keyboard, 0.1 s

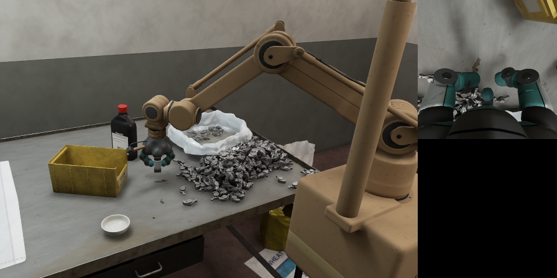R -146 628 1101, 0 100 6, -14 -6 99, 28, tips 0 -24 109, 22 12 109, -21 12 110. Camera 680, 2 42 91, 100 -5 0

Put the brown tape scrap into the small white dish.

> d2 f3 s2 x1
